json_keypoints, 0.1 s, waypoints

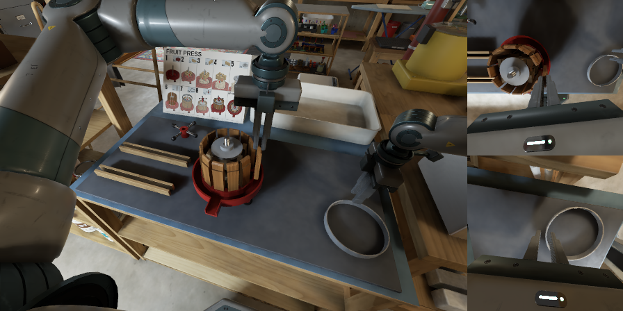R 559 -246 60, 1 0 -100, -100 1 -1, 24. L 510 65 238, 0 0 -100, 14 -99 0, 8. Base. Head 17 46. Camera 134 22 583, 66 20 -72, 29 -96 0
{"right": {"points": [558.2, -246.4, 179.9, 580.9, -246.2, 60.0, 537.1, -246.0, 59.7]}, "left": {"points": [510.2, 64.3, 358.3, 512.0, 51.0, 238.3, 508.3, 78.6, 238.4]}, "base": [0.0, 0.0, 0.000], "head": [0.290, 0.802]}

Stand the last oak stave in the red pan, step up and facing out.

{"right": {"points": [558.1, -245.9, 180.0, 580.8, -246.2, 60.2, 537.0, -245.6, 59.9]}, "left": {"points": [518.5, 82.2, 347.0, 519.2, 72.9, 227.0, 519.3, 92.9, 227.1]}, "base": [-0.1, 0.1, 0.000], "head": [0.282, 0.800]}
